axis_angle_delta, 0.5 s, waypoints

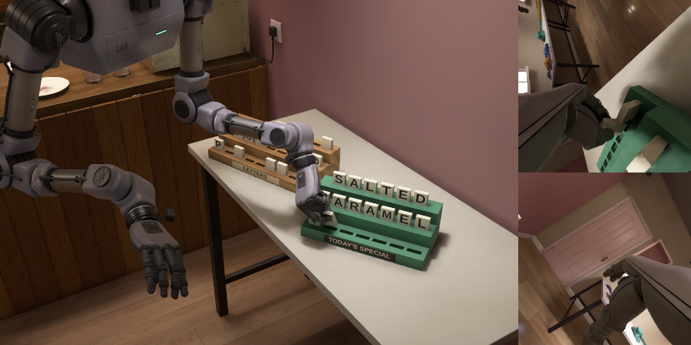R 422 -327 214, 38 -48 -79, 86 -13 49, 96, tips 15 -12 123, 26 105 124, 5 106 125, -16 106 122, -40 102 103. L 455 215 82, 62 30 -73, -11 95 30, 7, tips 15 -35 124, 21 -58 125, 5 -58 125, -12 -42 56, -28 -39 51. Base. Camera 1084 -851 965, -53 67 -52, 80 60 -4

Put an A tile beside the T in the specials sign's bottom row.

right position: 0.0 0.0 0.0; rotation: 0.75 0.29 0.60 0.5; thumb: 0.0 0.0 0.0
left position: -0.5 -0.1 -1.0; rotation: -0.64 -0.75 -0.18 2.8; gripper: 0.0; thumb: 0.1 -1.1 -0.4; index: 0.0 0.5 -0.1; middle: 0.0 0.5 -0.2; ring: 0.0 0.0 0.0; little: 0.0 0.0 0.1
base: 0.0 0.0 0.0
